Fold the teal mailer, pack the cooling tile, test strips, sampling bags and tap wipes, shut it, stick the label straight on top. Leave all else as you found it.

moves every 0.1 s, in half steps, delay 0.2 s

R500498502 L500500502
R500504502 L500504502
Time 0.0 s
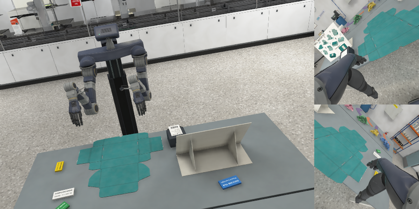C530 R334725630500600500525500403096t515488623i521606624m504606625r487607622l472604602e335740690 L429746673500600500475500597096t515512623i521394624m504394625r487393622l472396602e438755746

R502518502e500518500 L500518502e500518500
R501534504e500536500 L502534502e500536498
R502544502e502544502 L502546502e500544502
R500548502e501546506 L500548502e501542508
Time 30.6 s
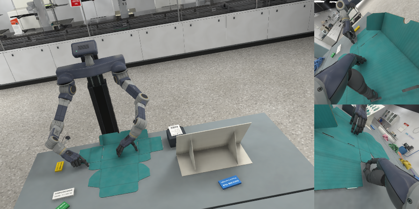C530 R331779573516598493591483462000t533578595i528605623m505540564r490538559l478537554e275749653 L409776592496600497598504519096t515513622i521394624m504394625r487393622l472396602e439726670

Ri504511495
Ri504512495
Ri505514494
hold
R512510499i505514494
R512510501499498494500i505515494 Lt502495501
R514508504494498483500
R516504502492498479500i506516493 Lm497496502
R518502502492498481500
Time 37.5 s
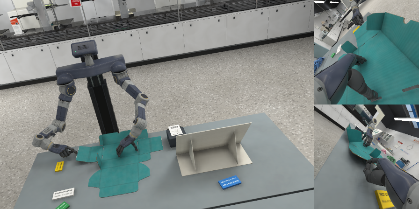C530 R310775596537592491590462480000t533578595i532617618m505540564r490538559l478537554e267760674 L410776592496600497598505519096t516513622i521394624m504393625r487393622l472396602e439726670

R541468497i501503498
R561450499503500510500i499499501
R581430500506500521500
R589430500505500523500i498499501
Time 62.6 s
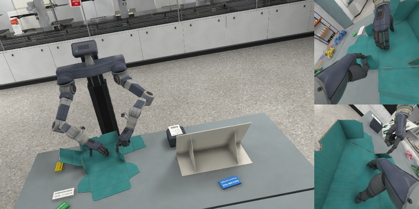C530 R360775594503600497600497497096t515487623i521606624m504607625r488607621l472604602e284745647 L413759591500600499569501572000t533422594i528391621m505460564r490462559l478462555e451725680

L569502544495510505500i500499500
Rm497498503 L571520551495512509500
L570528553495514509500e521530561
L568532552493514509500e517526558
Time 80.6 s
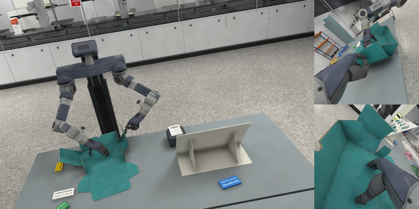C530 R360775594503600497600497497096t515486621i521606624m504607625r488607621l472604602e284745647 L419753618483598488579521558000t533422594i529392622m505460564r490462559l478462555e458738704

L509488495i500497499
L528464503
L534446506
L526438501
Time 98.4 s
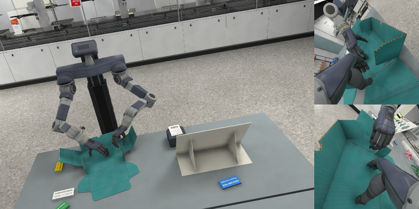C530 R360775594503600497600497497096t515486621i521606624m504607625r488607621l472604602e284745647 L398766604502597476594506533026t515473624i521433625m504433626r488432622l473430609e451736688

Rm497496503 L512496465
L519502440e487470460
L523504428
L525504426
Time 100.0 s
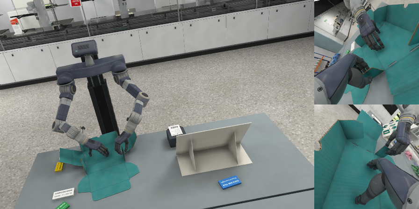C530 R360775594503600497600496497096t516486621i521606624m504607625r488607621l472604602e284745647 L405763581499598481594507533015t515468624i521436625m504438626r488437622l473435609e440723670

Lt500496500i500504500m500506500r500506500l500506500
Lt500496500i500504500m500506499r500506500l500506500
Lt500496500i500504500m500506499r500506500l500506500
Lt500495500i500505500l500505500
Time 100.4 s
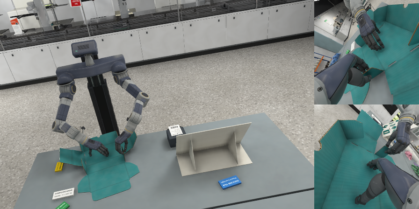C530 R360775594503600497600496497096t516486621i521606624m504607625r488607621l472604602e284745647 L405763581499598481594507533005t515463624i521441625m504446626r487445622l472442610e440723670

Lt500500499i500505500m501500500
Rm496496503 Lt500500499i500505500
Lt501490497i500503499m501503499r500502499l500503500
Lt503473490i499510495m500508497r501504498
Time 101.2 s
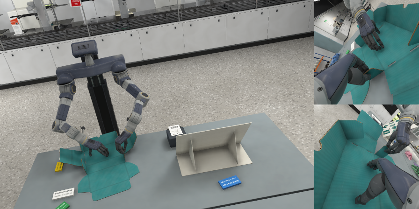C530 R360775594503600497600496497096t515486621i521606624m504607625r488607621l472604602e284745647 L405763581499598481594507533000t514460624i519448624m502448626r487448622l472450610e440723670

Li500519490m503513493
L500502496
L498502500
L498500504500500498500
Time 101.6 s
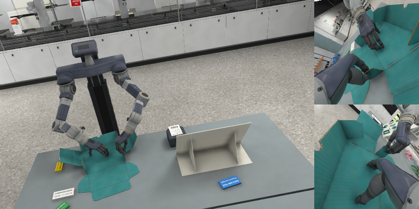C530 R360775594503600497600496497096t516486621i521606624m504606625r488607621l472604602e284745647 L405763581499598481594507533000t515460624i520449624m508448625r487448622l472450610e440723670

L497498508
L495496511498498498500
L492496513498498498500
L492496519500498498500
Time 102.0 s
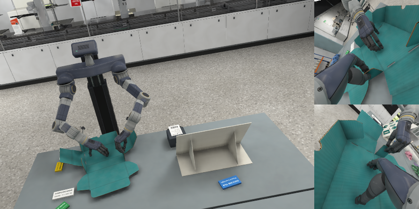C530 R360775594504600497600496497096t516486621i521606624m504606625r488607621l472604602e284745647 L405762583501598479594506533000t515460624i520449624m508448625r487448621l472450610e442725672

L489496525500498498500e522506521
L486498531498498498500t507458475i500517491m497513492r502506498e525508525
L484500534498498496500
L489502527
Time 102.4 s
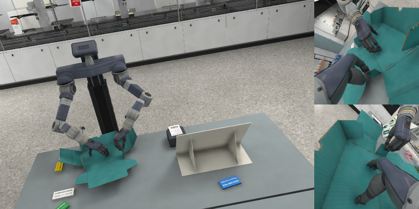C530 R361775594504600497600496497096t516486621i521606624m504606625r488607621l472604602e283745647 L403761587504597475594504533000t513461624i520449624m508449625r487448621l472450610e447726677

L494504513
hold
Lt510458475r501507497
hold
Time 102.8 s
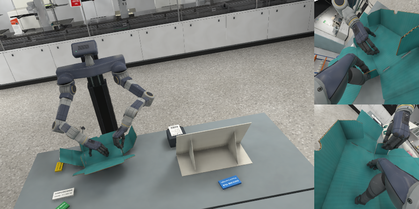C530 R361775594504600497600496497096t516486621i521606624m504606625r488607621l472604602e284745647 L402760590506596474594503533000t513461624i519449624m507449624r488448622l472450610e448728679

hold
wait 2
Lt511458474m498514492r501506497
hold
Rm496497502 L495506511502498500500m499513493
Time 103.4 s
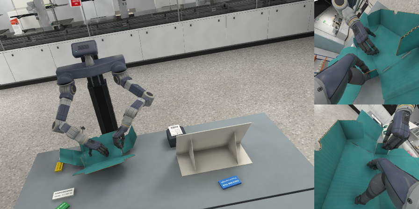C530 R361775594504600497600496497096t516486621i521606624m504606625r488607621l472604602e284745647 L402760590506596474594503533000t513461624i519449624m507449624r488448621l472450610e448728679

L489510523500498498500t512458474m501511495r501506498
L488514533498498496500m502510496
Rm496497503 L487520539498498498500
L488528537498500500500
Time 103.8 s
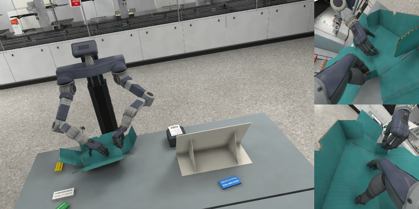C530 R361776594503600497600497497096t516486621i521606624m504606625r488607621l472604602e284745647 L400761593508596472594502534000t511461624i519449624m502448625r488448621l472450610e450730682

L490532533500500498500
L493536527502498498500
L495538524502498500500t514458474m502511494l503501499
L498544520500498500500l506504498e505520527
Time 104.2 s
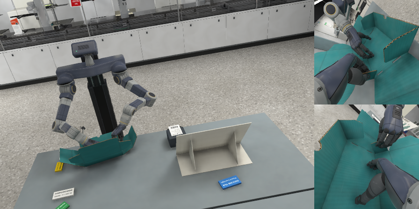C530 R360775594503600497600497497096t515486621i521606624m504607625r488607621l472604602e284745647 L398763599510593466594502533000t512460624i519449624m503448625r488447621l469449610e452735689

L498552516498498498500e501524528
L503550506498498498500e495526524
L508548499r500505498l501504499
L511544493506496503500t508460476i501519490m502512495l500502499
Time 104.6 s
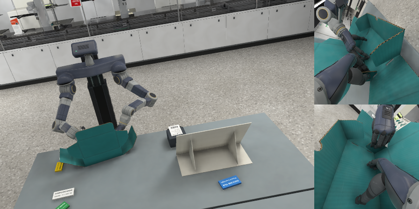C530 R360775594503600497600497497096t515486621i521606624m503607625r488607621l472604602e284745647 L396768603512591459595502532000t513460624i519448624m503448624r488448621l473448609e452739694

Rt505505501m498495503 L513544491
L513548491
Rm499495503
hold
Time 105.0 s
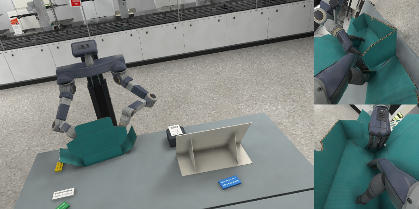C530 R360775594503600497600497497096t514487621i521606624m502607625r488607621l472604602e284745647 L395770604512590457595503533000t513459624i519448624m507447625r487448621l473448609e452741695

Rm500495503
hold
Rm500494504
hold
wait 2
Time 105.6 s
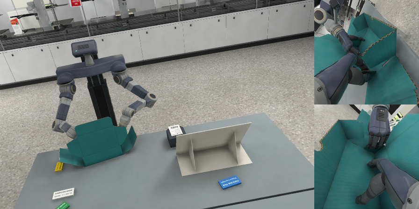C530 R360775594503600497600497496096t514487621i521606624m504608625r488607621l472604602e284745647 L395770604512590457594503533000t513459624i519448624m507447625r487447621l473448609e452741695

Rm500493503
hold
R498554502 Lt508462478i500518491
R496520504 Lt507465481i500516492m498511495l500502499
R493480507m500492502 Lt507467483i500515493r501504498
R493440509t502501501 Lt506468484i498514493m498510495
R490412515t498497501m501499499 Lt506469485i496513494m498509496r501503499l499501500
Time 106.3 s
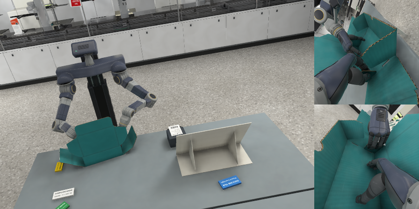C530 R359775595502600499600498496096t518491622i521606624m502607627r488607621l472604602e283745647 L396770604512590458594503533000t513459624i523448624m507448625r487448621l473448609e452741695

R484418530t497497501m500505498e479476487 L515546494t506470485
R478432546t497498500m500506498e472486499 L515548494t507471486i500513494r501503499
R475448559 L513550495t507472487
R472462569502498500500 L515554496
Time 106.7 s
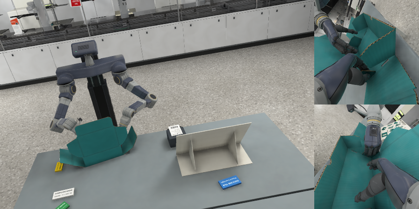C530 R356757601500600499600500496096t516488623i521606624m504604626r488607621l472604602e279741645 L396771603511590458594503533000t511459623i519447624m504447625r487447621l472447609e452741696

R471480577502494500500 L515556496
R470496581502492502500 L515556496i500513495
R470506585502490502500
R470512583502490500500e475534545
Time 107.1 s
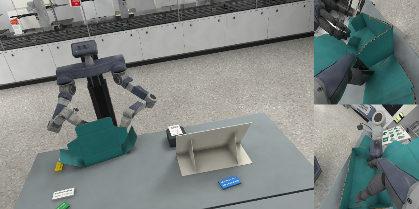C530 R349750618501600499600499498096t515488623i521606624m504606626r488607621l472604602e273745651 L396773603511590458594504533000t510459623i520447624m504447625r488447621l472447610e451742696

R473526573502492500500e478538554
R478546564504494500500e486546565
R484566548
R490576535
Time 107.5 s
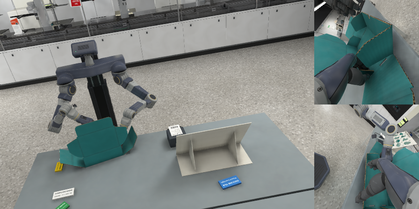C530 R342753636500600499600500504096t515488623i521606624m504606626r488607621l472604602e268755663 L396773603511590458594504533000t510458623i521446625m504447625r488446622l471447610e451742696

R498550518
hold
R502504496
hold
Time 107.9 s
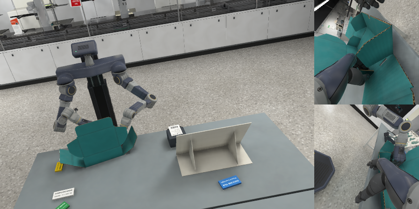C530 R340765643501600500600499505096t515488623i521606624m504606626r488607621l472604602e269762676 L396773603511590458594504533000t510458623i521446625m504447625r488446622l471447610e451742696

R505502493 Lt509469485i499516493m501511495l502503499
R516500470 Lt510463479i499520490m501513494r500505498
R526498447 Lt510462477m501514493
R531498439 Lr501505498
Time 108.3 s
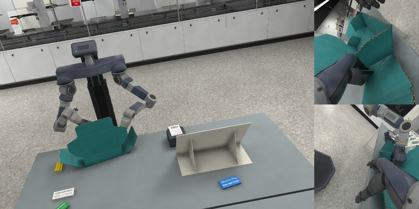C530 R340765642500600500600500505096t515488623i521606624m504606626r488607621l472604602e269761673 L396773603511590458594504533000t510458623i521446625m504447625r488446622l472447610e451742696

R531498441 L515544496506498497500i500521490
R522500452 L512544497499494490500
R514500463 L510542497492490485500
R511502473r498501500 L510542499488488482500
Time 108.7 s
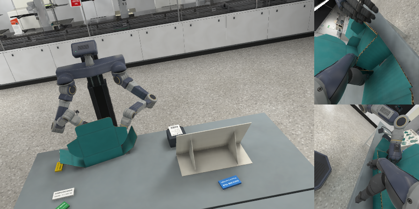C530 R346764630501600500600499506096t515488623i521606624m504606626r489606621l471605602e271756663 L396773603513589457594503533000t509458623i520446625m501447625r487446622l471447610e451743697

R508504481r498501501 L510540499486488480500
L510536497484490480500
Rr497501500l501500500 L510534499484490480500
R502504496500500502500 L510532499484488480500
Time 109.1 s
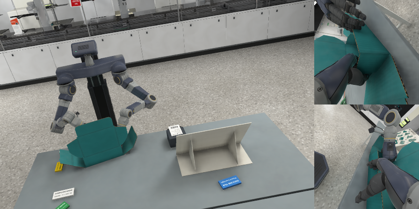C530 R348763625501600500600499506096t515488623i521606624m504606626r489607622l471605602e272754660 L396773603527580446592496540000t509458623i520447625m501446626r488446622l471447610e450747701

Rr497500500 L508530499484488482500e480528520
L508526499491492487500e488516513
Rr497500500 Le493508507
Rl502499501
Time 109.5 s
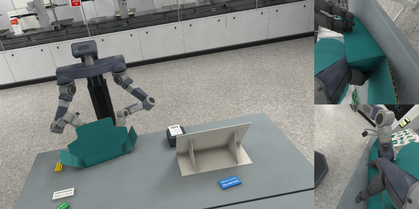C530 R348764625501600500600500506096t515488623i521606624m504606626r488607622l471605602e272754660 L396774603539568438588492547000t509459623i520447625m501446626r488446622l472448609e447751704

hold
R496500502t500503501i500492502m500496500r499495500l502496502
R468490516500502498500t500511501i500483501m500488499r500488500l502491505
R436482527500502496500t500511501i500485501m500489500r500488500
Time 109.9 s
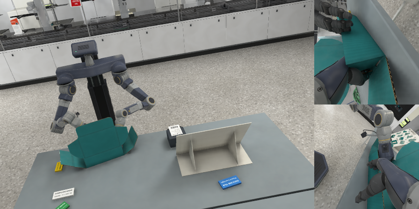C530 R348764625500600500600500506096t515488623i521606624m504606626r487607622l471605602e272754660 L397774603540568439588491547000t509459623i520447625m501447626r488446622l472448609e447751703

R416486508501504490500t500512500i500489500m500488500r501489500e462516550
R406496481500506486500t500511500m500489500r500489500l500491503
R403502470500506486500t500504500m500499500l500491503
R403502468502506486500t500518500i500489500m500496500r500495500
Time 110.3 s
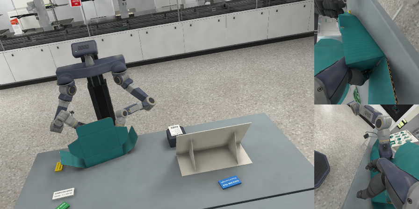C530 R333761627506600499600494503073t515502624i521588626m504592625r488592622l472596607e265758671 L397774603540568439588491547000t509459623i520447624m501447626r488446622l472448609e447751703

R403502468502506484500t500504500i500499500m500498500
R405502469500506484500t501520498i499492499m500491499e471494521
R405502467500506486500t500494500i500504500m500498500e456480517
R403502466500506486500e458476511
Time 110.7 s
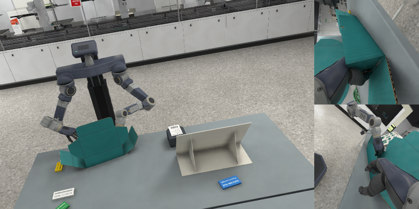C530 R311761620519598499598481498055t515514625i521582626m504587625r487586622l472587609e260758678 L397774603540568439588491547000t509459623i520447624m501447626r488447622l472448609e447751703

R405502469500506486500e459472509
R409502469500506486500e457468503
R422502461500506486500e469468488
R441504451499506488500e483470472
